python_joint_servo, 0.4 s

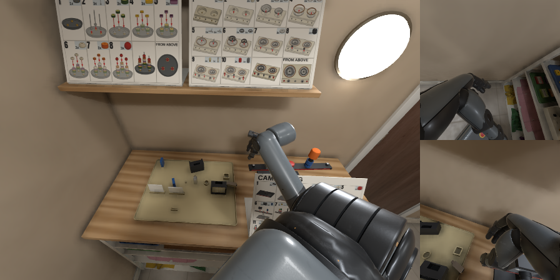R joints -20 22 29 127 24 -83 43, 379 -517 1126, 16 25 -96, 61 -78 -10, 32, tips 17 22 124, 26 71 125, 6 71 125, -13 40 67. L joints -28 6 9 74 61 -34 19, 245 303 725, 26 -76 -60, -49 -64 59, 96, tips 17 13 122, 29 -106 123, 6 -107 125, -18 -107 121. Torso joints 894. Base. Head -40 42. Camera 113 -55 1655, 57 -48 -67, -64 -77 0
right.servo_j([-0.354, 0.378, 0.512, 2.219, 0.419, -1.441, 0.743])
right.gripper.move(0.032)
right.move_thumb(0.017, 0.022, 0.124)
right.move_index(0.026, 0.071, 0.125)
right.move_middle(0.006, 0.071, 0.125)
right.move_ring(-0.013, 0.040, 0.067)
left.servo_j([-0.483, 0.112, 0.162, 1.290, 1.067, -0.601, 0.339])
left.gripper.move(0.096)
left.move_thumb(0.017, 0.013, 0.122)
left.move_index(0.029, -0.106, 0.123)
left.move_middle(0.006, -0.107, 0.125)
left.move_ring(-0.018, -0.107, 0.121)
torso.move(0.894)
base.move(0.000, 0.000, 0.000)
head.move(-0.697, 0.732)

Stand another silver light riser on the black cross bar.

right.servo_j([-0.264, 0.353, 0.210, 2.145, 0.130, -1.398, 0.855])
right.gripper.move(0.034)
right.move_thumb(0.017, 0.021, 0.124)
right.move_index(0.026, 0.072, 0.125)
right.move_middle(0.006, 0.072, 0.125)
right.move_ring(-0.013, 0.040, 0.066)
left.servo_j([-0.484, 0.112, 0.162, 1.292, 1.067, -0.601, 0.339])
